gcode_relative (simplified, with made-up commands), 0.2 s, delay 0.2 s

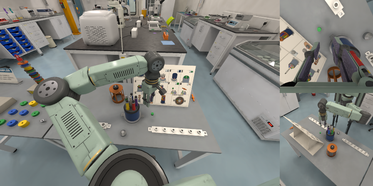R 564 -158 160, -1 1 -100, -49 87 1, 34. Base. Camera 235 -20 581, 68 -17 -71, -24 -97 0

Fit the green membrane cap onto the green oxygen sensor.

G91 G1 X0.4 Y-13.5 Z-40.6 A0.0 B0.1 C-4.5 S33.9
